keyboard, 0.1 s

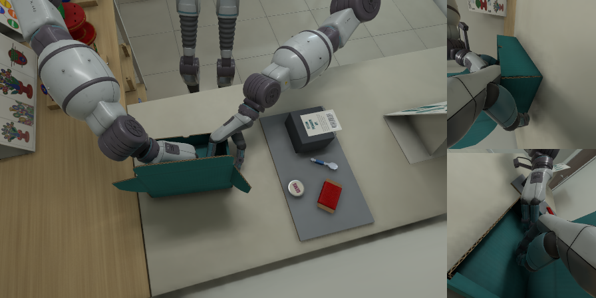R -91 788 263, 5 97 -23, 98 -1 18, 0, tips 20 50 152, 30 63 153, 6 63 154. L 46 786 287, 13 64 -75, 98 1 18, 37, tips 21 -31 153, 30 -93 155, 5 -85 155. Base. Camera 1633, 4 92 40, 100 -4 0

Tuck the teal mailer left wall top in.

L> a1 r4 i1 x1
